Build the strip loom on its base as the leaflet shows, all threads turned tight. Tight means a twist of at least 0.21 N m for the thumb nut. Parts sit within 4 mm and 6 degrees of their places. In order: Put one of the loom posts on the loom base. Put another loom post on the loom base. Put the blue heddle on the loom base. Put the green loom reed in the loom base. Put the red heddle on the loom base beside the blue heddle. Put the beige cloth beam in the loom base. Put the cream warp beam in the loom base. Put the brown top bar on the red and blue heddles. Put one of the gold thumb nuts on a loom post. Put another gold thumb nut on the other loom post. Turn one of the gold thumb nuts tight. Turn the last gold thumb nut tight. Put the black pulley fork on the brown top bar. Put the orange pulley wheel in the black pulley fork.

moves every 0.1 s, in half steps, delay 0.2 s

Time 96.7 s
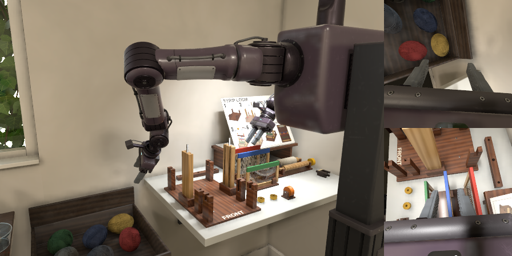C512 R567586562444577469451499587034e674519554 L444603510452579538484450585070e471499422

hold
hold
hold
hold
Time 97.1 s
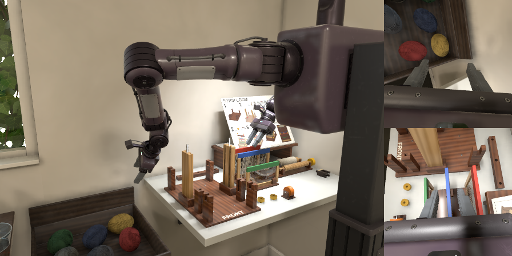C512 R566588562444577469451500587034e673520554 L444603510452579538484450585070e471499422

R503498499 L503498499
R504498500 L504498500
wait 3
R494518493
R488536488501500498500
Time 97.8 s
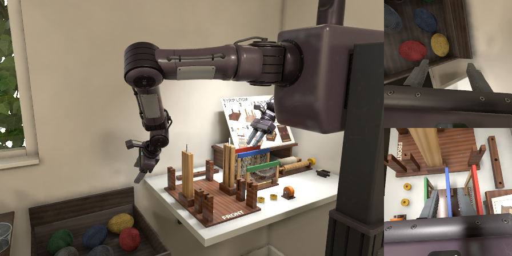C512 R566587562444577469451500587034e673520554 L444603510452579538484450585070e471499422

R486542487
R486540492500500500500
R490534493 L503498499
R496524494
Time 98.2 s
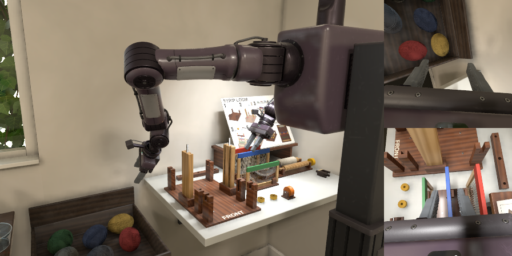C512 R563595560444577469451500587034e669524554 L444603510452579538484450585070e471499422

R500510496
hold
R503498499
hold
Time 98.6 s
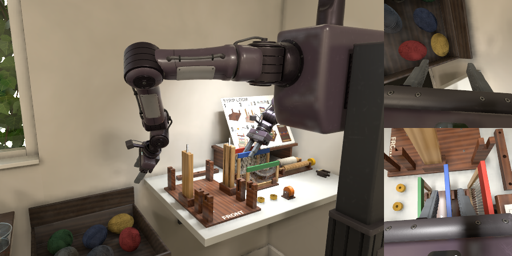C512 R562600559444577469451500587034e668525554 L444603510452579538484450585070e471499422

R503500499500500500466
hold
hold
hold
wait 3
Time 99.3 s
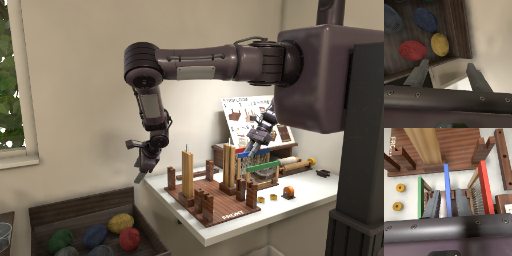C512 R562600559444577469451500587008e668525554 L444603510452579538484450585070e471499422

hold
R502494501
R502476501
R501454498
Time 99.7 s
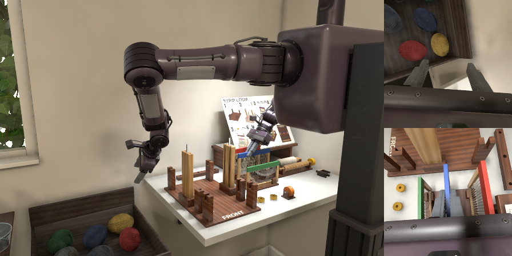C512 R562599559444577469451500587007e668525554 L444603510452579538484450585070e471499422

R502442496
R502436496
R499420497
R496404494
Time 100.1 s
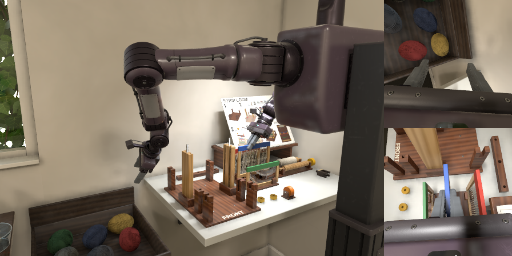C512 R562588559444577469451500587007e670521555 L444603510452579538484450585070e471499422

R490398489
R484398487
R477400482
R471402477
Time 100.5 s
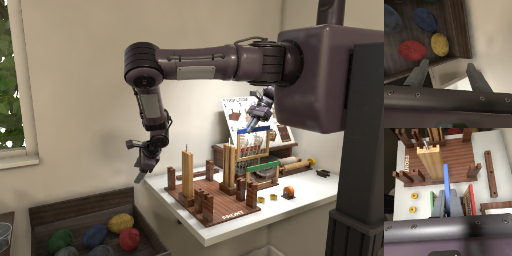C512 R559563557444577469451500587007e670515557 L444603510452579538484450585070e471499422

R463406471
R455410463e449458522
R448420460e443450521
R441426455e434456517
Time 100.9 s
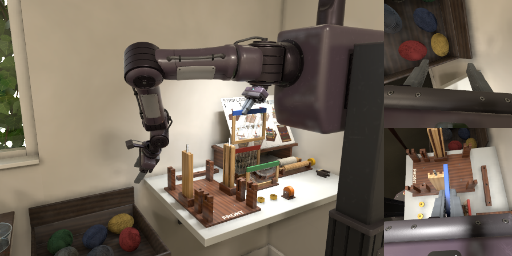C512 R551545551445577469451500587007e661507561 L444603510452579538484450585070e471499422

R435436450e430454511
R429448447e426456509
R426462444
R422472442
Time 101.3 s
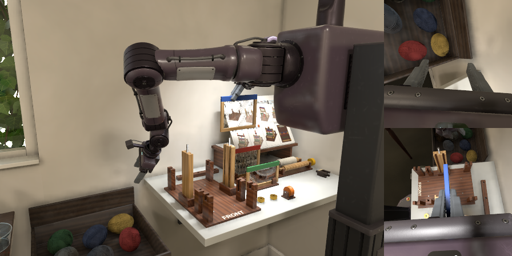C512 R534530539445577469451500587007e646497564 L444603510452579538484450585070e471499422

R419486441
R419502441
R424522443
R433540449
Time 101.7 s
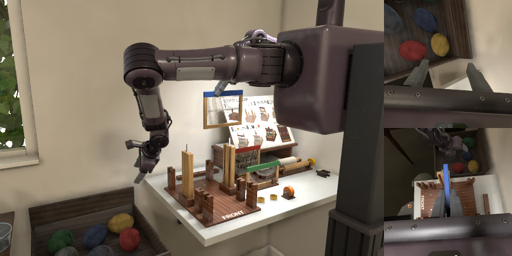C512 R517528527445577469451500587007e626493562 L444603510452579538484450585070e471499422

R451556461
R473562477
R491546492
R501526498
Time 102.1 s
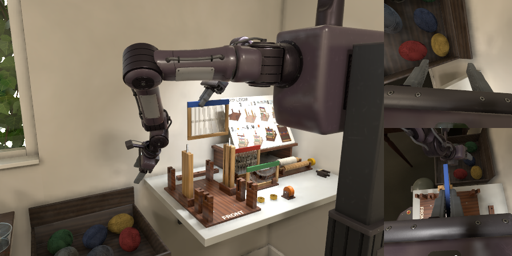C512 R505540519445577469451500587007e615498558 L444603510452579538484450585070e471499422

R505516498
R503512497
hold
hold
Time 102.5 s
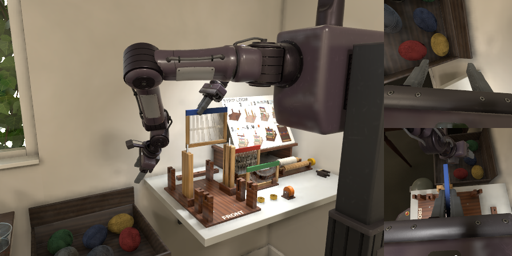C512 R504545518444577469451500587007e615500558 L444603510452579538484450585070e471499422

hold
R504498500
hold
hold
R504498500
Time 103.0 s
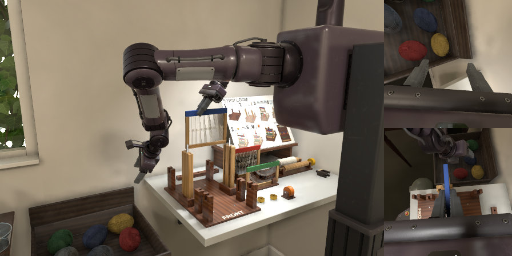C512 R504545518444577469451500587007e615500558 L444603510452579538484450585070e471499422

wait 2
R507504499
R507508499
R504510500
R504508500
R504508500
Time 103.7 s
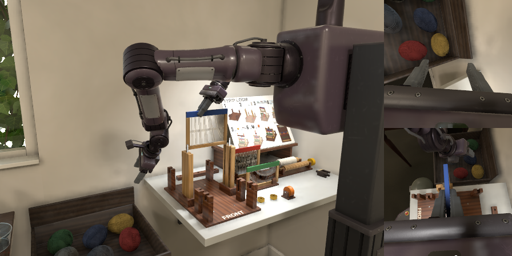C512 R505546518444577469451500587007e615501559 L444603510452579538484450585070e471499422

R504506500
R503504499
hold
hold
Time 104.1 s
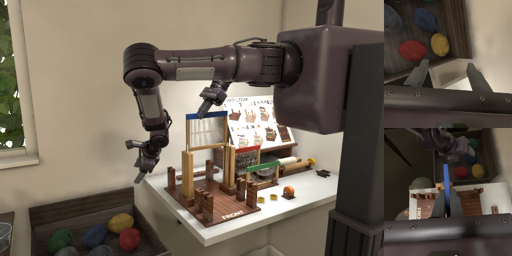C512 R505548519444577469451500587007e615502559 L444603510452579538484450585070e471499422

hold
R505522498
R504548500
R504558500
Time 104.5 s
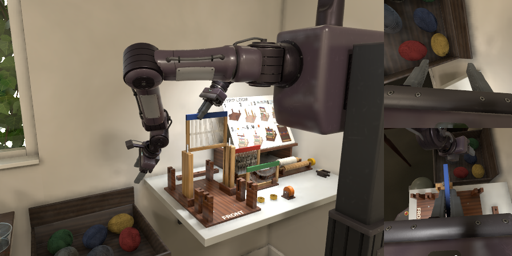C512 R505550518445577469451500587007e615503559 L444603510452579538484450585070e471499422

R504560500
R503560499
R503560499
R504560500
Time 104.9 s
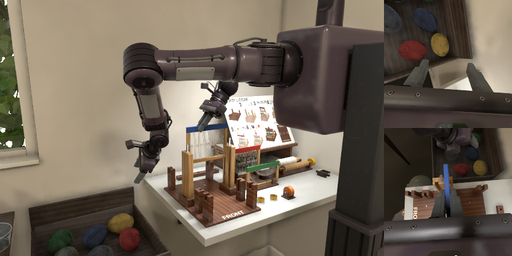C512 R505564519444577469451500587007e616510558 L444603510452579538484450585070e471499422

R504562500
R503562499
R503560499
R504558500
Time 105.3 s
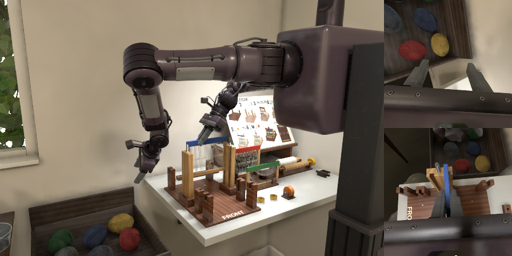C512 R505578519444577469451500587007e616517557 L444603510452579538484450585070e471499422

R504552500
R503538499500500500500
R503522499
R504508500
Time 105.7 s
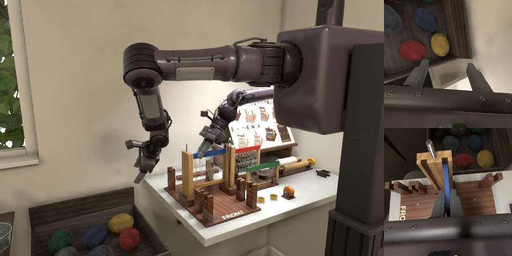C512 R505590519444577468451500587007e616522555 L444603510452579538484450585070e471499422

R504500500
hold
hold
R503500499500500500527
hold
